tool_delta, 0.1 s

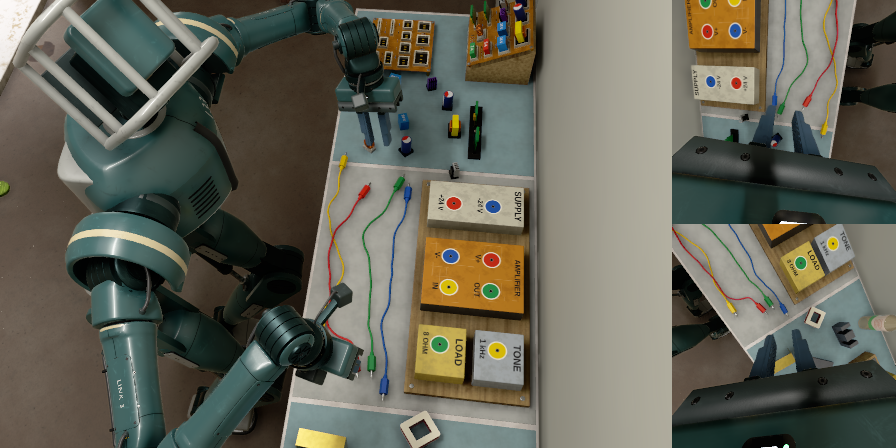R -42 1061 405, 33 93 17, 87 -23 -44, 23. L 24 1088 860, 16 94 -30, -93 25 28, 24. Base. Camera 2070, -4 85 52, 100 5 0

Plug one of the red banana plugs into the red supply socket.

R507490526503485488500 L499510516496485505500 B500500500
